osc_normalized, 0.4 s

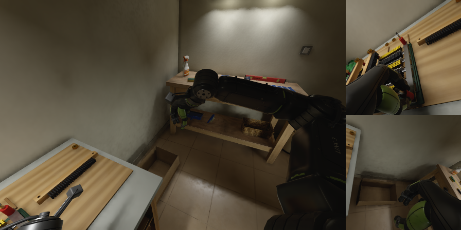R 467 -285 262, -1 0 -100, 100 0 -1, 30, tips 15 24 124, 24 69 125, 6 69 125, -10 40 66, -21 39 59. L 366 204 76, 2 3 -100, -62 -78 -3, 11, tips 15 -33 124, 24 -58 126, 6 -59 125, -10 -43 56, -22 -42 51. Base. Camera 100 -46 585, 73 -42 -54, -50 -87 0

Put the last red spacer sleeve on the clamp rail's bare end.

[0.000, 0.000, 0.000, 0.000, 0.000, 0.000, 0.37, 0.000, 0.000, 0.000, 0.000, 0.000, 0.000, 0.000, 0.000, 0.000, 0.000, 0.000, 0.000, 0.000, 0.000, 0.000, 0.000, 0.000, 0.000, 0.002, 0.002, 0.009, 0.53, -0.008, 0.111, 0.020, 0.012, -0.096, 0.014, 0.001, -0.085, 0.015, 0.000, 0.004, 0.007, 0.000, 0.000, 0.000, 0.000, 0.000, 0.000]
